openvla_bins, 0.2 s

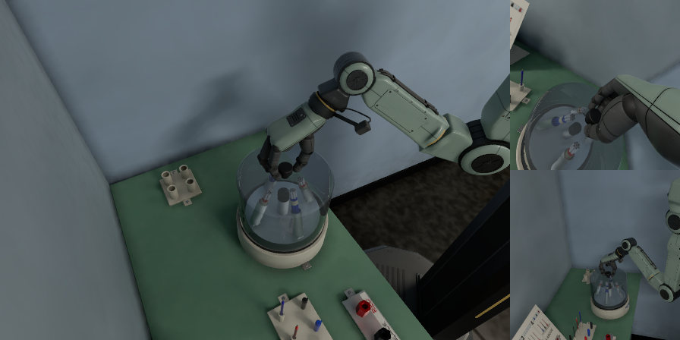R 74 -3 795, -3 66 75, -96 17 -20, 33, tips 19 28 149, 32 80 151, 8 81 150, -13 52 68. Base. Camera 1669, -2 -65 -76

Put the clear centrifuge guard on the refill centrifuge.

128 126 125 128 128 128 82 128 130 128 128 129 128 128 128 128 128 127 132 128 128 128
